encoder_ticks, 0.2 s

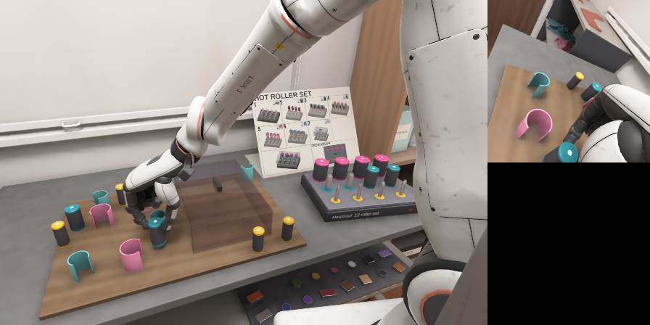R joints -37 17 118 51 30 -96, 443 410 83, 0 0 -100, 26 96 0, 13, tips 21 42 176, 22 92 178, 9 62 92, -14 58 82, -31 58 74. Torso joints 531. Base. Camera -115 283 540, 87 -12 -47, -13 -99 2
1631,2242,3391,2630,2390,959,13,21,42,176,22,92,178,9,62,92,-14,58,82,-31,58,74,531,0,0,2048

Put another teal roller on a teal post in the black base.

1631,2201,3375,2527,2429,1053,0,22,57,173,23,79,174,9,63,89,-14,59,81,-30,59,73,531,0,0,2048
